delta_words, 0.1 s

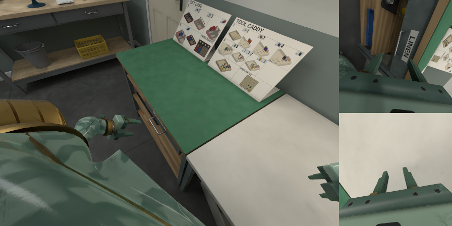R 468 473 82, 22 96 19, 20 14 -97, 40. L -172 577 357, 63 67 39, 56 -74 37, 70. Base. Head 38 52. Camera 1349, 0 79 62, 100 0 0

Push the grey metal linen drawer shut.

R right 0 L left 1 up 1 near 1 tipaway 0 B500500500
